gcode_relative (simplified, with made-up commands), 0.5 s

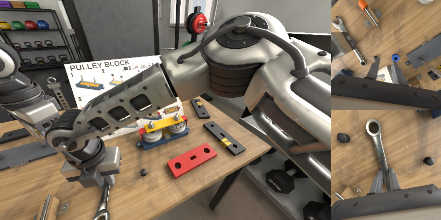R 287 166 12, 0 0 -100, 18 -98 0, 17. L 348 299 123, 0 0 -100, 42 91 0, 32. Base. Head 0 36. Camera 128 0 379, 81 0 -58, -1 -100 0

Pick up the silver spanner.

T1 G91 G1 X-0.1 Y0.1 Z43.9 A0.0 B0.0 C-1.0 S0.0
